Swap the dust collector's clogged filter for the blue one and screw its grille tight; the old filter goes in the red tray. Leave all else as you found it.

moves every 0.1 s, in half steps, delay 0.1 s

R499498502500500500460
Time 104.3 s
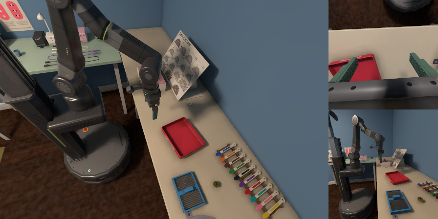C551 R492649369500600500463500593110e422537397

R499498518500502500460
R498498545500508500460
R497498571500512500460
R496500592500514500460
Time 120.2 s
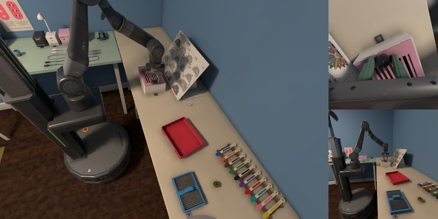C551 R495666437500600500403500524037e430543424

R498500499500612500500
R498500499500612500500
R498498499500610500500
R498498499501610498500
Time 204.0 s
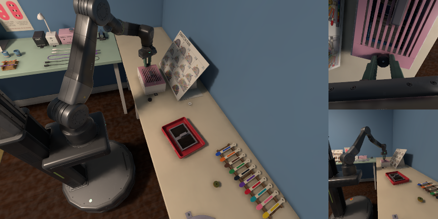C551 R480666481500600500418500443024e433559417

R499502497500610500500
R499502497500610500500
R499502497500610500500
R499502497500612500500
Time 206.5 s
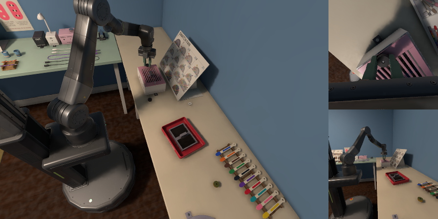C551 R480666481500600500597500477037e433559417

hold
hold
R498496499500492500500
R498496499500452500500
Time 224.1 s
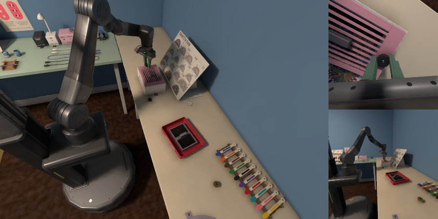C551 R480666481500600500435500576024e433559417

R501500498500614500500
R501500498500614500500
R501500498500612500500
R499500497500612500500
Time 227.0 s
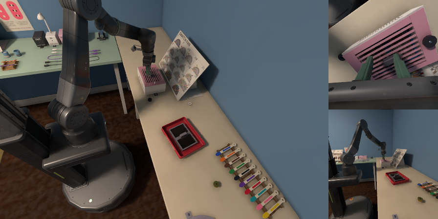C551 R484660450500600501487500599042e432545396

R510504416500390500500
R509504418498390499500
R510506421498390499500
R510510421498390499500
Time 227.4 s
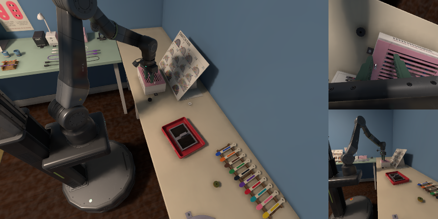C551 R486661434500600501424500565042e432542390

R509520423498390499500
R507532430500392500500
R506538453500410500500
R503536474498432499500
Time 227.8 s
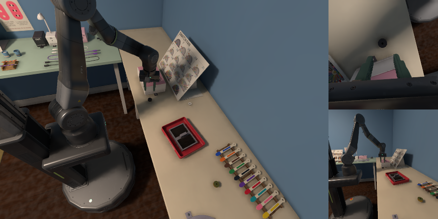C551 R488668418500600501402500482042e435541384

R501522489498462499500
hold
hold
R498498499
hold
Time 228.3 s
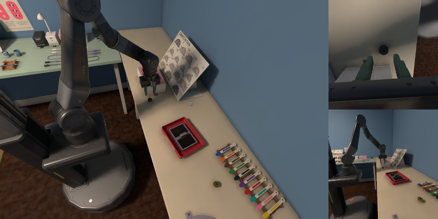C551 R488671416500600500406500466042e436542385

hold
R498500499
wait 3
R498520499
R497542501
R499556502
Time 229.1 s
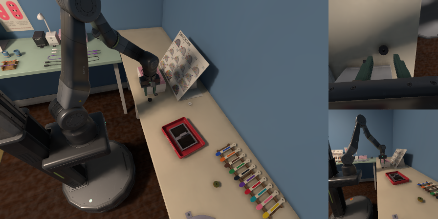C551 R488673416500600500406500466042e437543386

R500556500
R499546497
R497530496
R497514498
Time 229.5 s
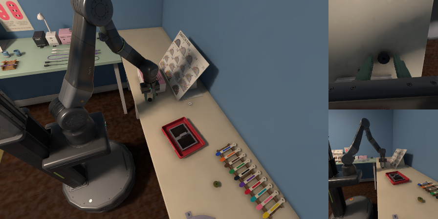C551 R488685417500600500406500466042e445549394

R498502499
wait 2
R498498499500500500460
R498498499500500500460
R501498498500500500460
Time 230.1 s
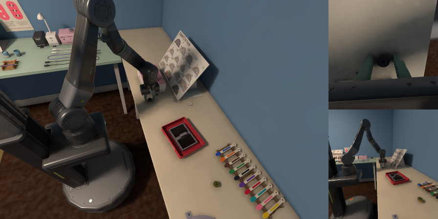C551 R488686417500600500406500466042e445549394

hold
R498500499500500500475
hold
R498488499500488500500
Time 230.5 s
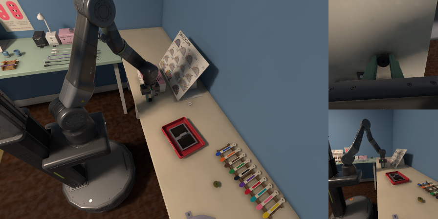C551 R488686417500600500406500466024e445549394

R498468499500468500500
R500446500500442500500
R501432503500418500500
R503428511500404500500
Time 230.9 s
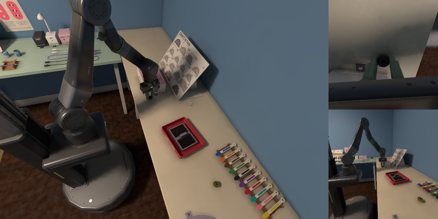C551 R488678417500600500422500437024e439544388

R506430522500398500500
R509438533500398500500
R514446545500398500500
R520458555500398500500
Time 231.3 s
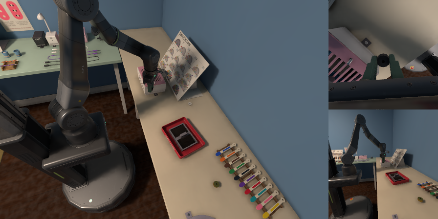C551 R490665422500600500479500402024e435541385

R520474562500398500500
R519492556500412500500
R512510539502438501500
R507514520502464501500
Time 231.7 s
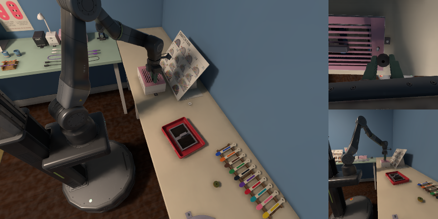C551 R494659435500600499551499414024e436544390

R502508505500486500500
hold
hold
hold
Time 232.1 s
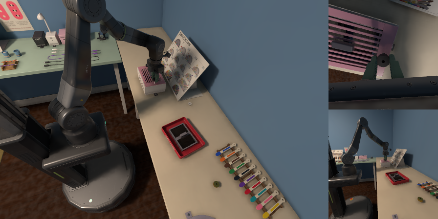C551 R495661437500600500564500423024e438545392

hold
R498504499
R498510499
R499514497
R499512497
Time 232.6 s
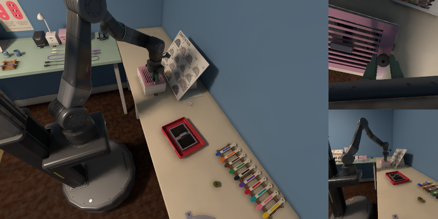C551 R495663437500600500564500423024e438546393

hold
hold
hold
hold
R499508497
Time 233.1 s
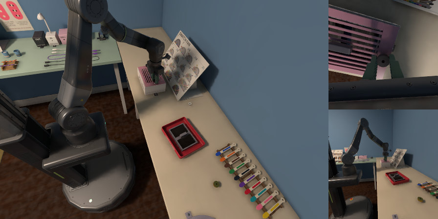C551 R495664437500600500564500423024e439546394

R498516499500506500500
R498510499500546500500
R500502500501588498500
R500502500501606498500
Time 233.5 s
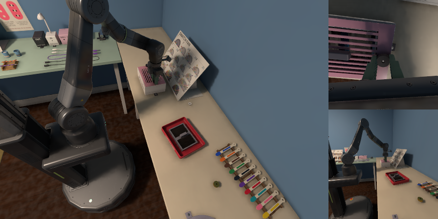C551 R495666437500600500534500406024e439547395

R500502500501610498500
R500502500501612498500
R500502500501612498500
R500502500501610498500
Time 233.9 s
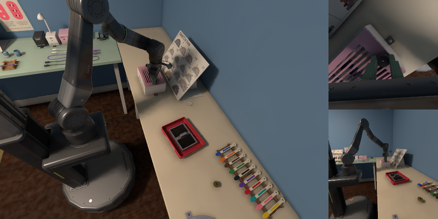C551 R495666437499600500452500412024e440547395

R500502500501610498500
R500502500501612498500
R500502500501612498500
R500502500498610499500
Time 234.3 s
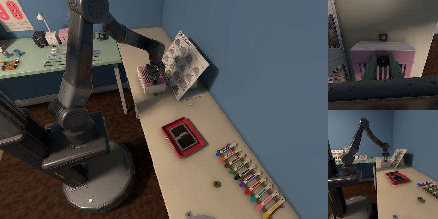C551 R495666437500600500403500477024e440547394

R500502500498610499500
R501502498501610498500
R501502498500610500500
R501502498500612500500
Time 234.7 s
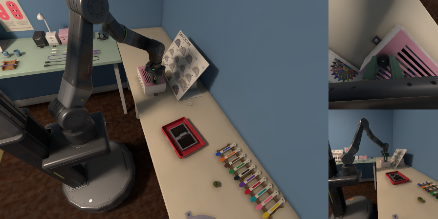C551 R495666437500600500418499557024e440547395

R500502500500612500500
R500502500500610500500
R500502500500610500500
R501502498500612500500
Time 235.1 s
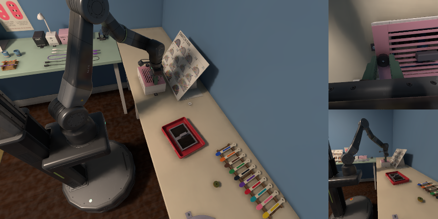C551 R495666437500600500488500599024e440547395

R501502498500612500500
R498502499500610500500
R498502499500610500500
R498502499500612500500
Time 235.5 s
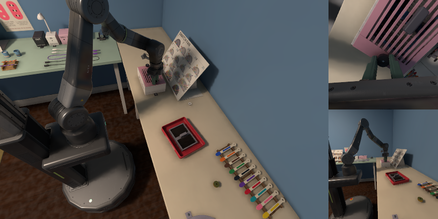C551 R495666437500600500566500575024e439547394

R498502499500612500500
R498502499500610500500
R498502499500610500500
R498502499500610500500
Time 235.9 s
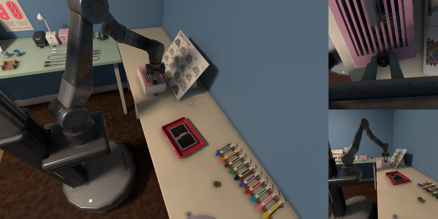C551 R495666437500600500600500501024e439547394

R498502499500604500500
R500502500500564500500
R500502500500522500500
hold
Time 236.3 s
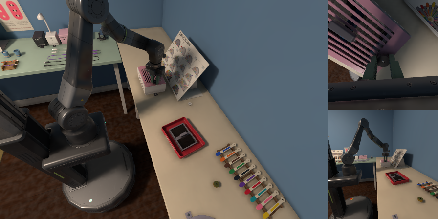C551 R495666437500600500588500453024e439547395

hold
R500502500500500500513
hold
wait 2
R498500499500492500500
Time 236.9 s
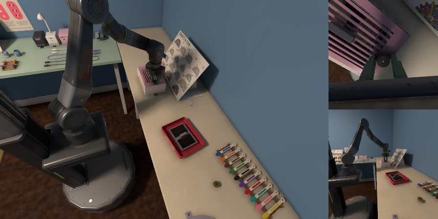C551 R495666437500600500588500453037e440547395

R499498497500454500500
R499496497500410500500
R498496499500392500500
R498496499500390500500
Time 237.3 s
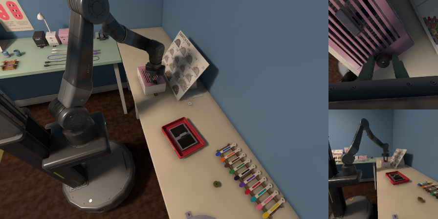C551 R495666437500600500599500487037e440547395

R499496497500388500500
R499498497500388500500
R499498497500388500500
R498498499500388500500
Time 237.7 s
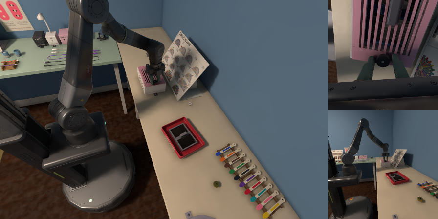C551 R495666437500600500567500574037e439547395

R498498499500390500500
R498498499500390500500
R499498497500388500500
R499498497500388500500
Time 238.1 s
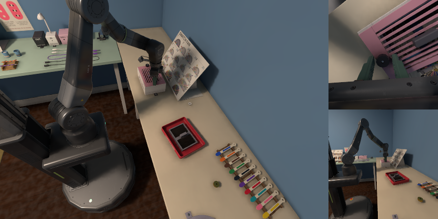C551 R495666438500600500499500600037e439547395

R499500497500388500500
R498500499500388500500
R498498499500390500500
R499498497500390500500
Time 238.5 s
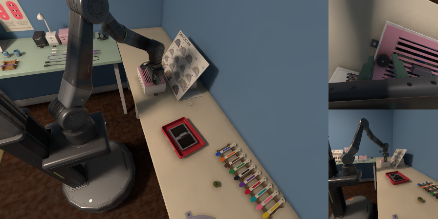C551 R495666438500600500417500556037e439547394

R499498497500388500500
R499498497498388499500
R498498499498388499500
R498500499500388500500
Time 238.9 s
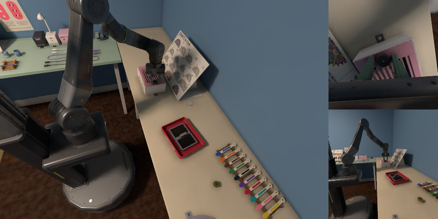C551 R495666437500600500401500485037e439547395

R499498497500388500500
R499498497500398500500
R498498499500436500500
hold
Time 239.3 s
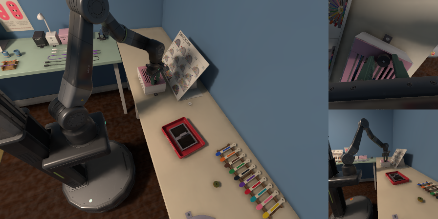C551 R495666438500600500449500414037e439547395

hold
hold
R499498497500500500463
hold
hold
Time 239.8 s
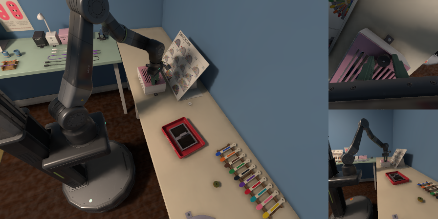C551 R495666438500600500453500412037e439547395

hold
hold
hold
R500500500503526499500
R500500500503572499500
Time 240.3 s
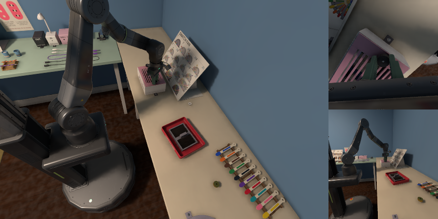C551 R495666437500600499453499412024e439547395

R500500500503602499500
R500500500501610498500
R500500500501612498500
R500500500501612498500
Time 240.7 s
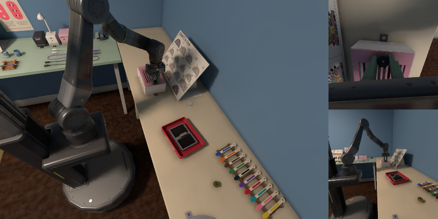C551 R495666437499600500404499471024e440547395

R500500500501612498500
R500500500501612498500
R500500500499612497500
R500500500499612497500
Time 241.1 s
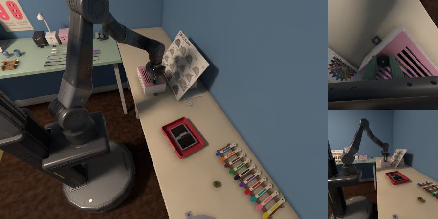C551 R495666437499600500410499544024e440547395

R500500500499612497500
R500500500499612497500
R500500500499612497500
R500500500498612499500
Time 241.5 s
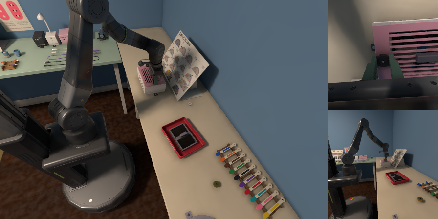C551 R495666437500600500485500599024e440547395

R500500500500610500500
R500500500500610500500
R500500500500612500500
R500500500500612500500
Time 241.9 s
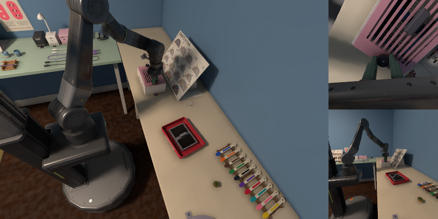C551 R495666437500600500556500583024e440547395

R500500500500612500500
R500500500500612500500
R500500500500612500500
R500500500500612500500
